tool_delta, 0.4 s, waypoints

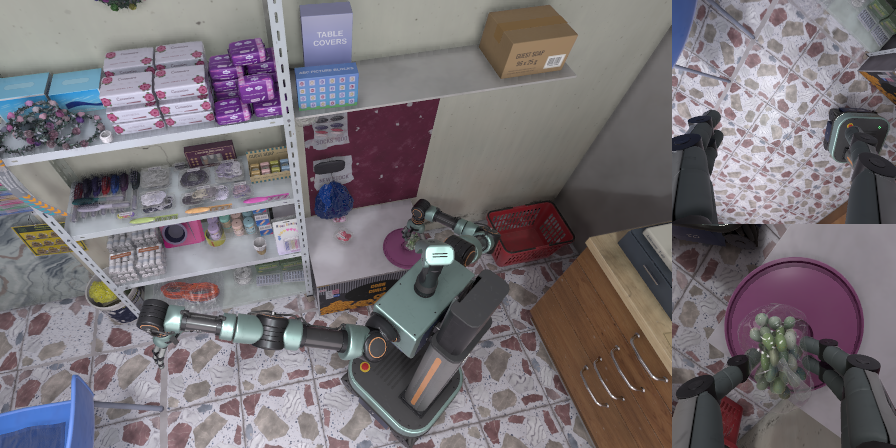R 373 1811 1162, -4 100 -7, -83 1 56, 42, tips 0 -33 145, 12 25 147, -12 27 147. L -486 1310 453, 0 100 0, 70 0 71, 126, tips 0 75 145, 12 -74 147, -12 -74 147. Camera 2286, 0 82 57, 100 0 0

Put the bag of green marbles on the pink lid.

R488489498500499501485t500515496i500487497m500485496 L500499500
